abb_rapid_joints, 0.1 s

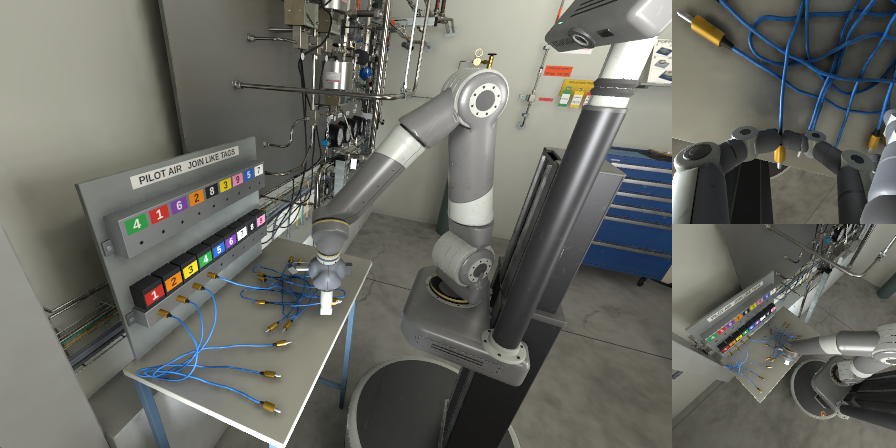R joints -45 7 -16 137 -25 43 91, 384 133 761, 8 -15 -99, 46 -87 17, 0, tips 0 -16 158, 30 116 163, 0 7 160, -30 117 163. Torso joints 561. Camera 97 750 1353, 36 -82 -45, -90 -43 6
MoveAbsJ [-45.5,6.9,-15.9,137.0,-24.6,43.4,91.0], vmax, fine, tool0;
g_MoveTo 0.0;
Set_thumb [0.0,-15.9,157.6];
Set_index [30.3,116.4,163.5];
Set_middle [0.0,6.9,159.9];
Set_ring [-30.3,117.0,163.4];
Set_torso [560.9];

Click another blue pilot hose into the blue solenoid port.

MoveAbsJ [-45.5,6.6,-15.8,136.8,-24.8,44.2,90.7], vmax, fine, tool0;
g_MoveTo 0.1;
Set_thumb [0.0,-11.9,155.6];
Set_index [30.3,108.4,168.5];
Set_middle [0.0,1.2,156.2];
Set_ring [-30.3,109.0,169.4];
